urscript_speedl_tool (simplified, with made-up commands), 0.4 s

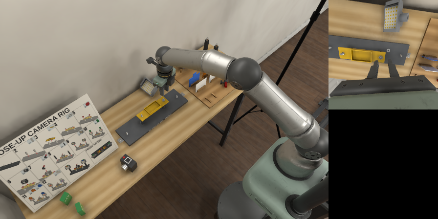R 7 929 767, 0 100 0, 58 0 81, 27. Base. Camera 1060, 1 82 58, 100 -1 0

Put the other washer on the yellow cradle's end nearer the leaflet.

speedl(in_tool([0.004, 0.017, -0.017, 0.00, -0.01, -1.21]), a=5)
rq_move(190)
set_base([0.000, 0.000, 0.000])
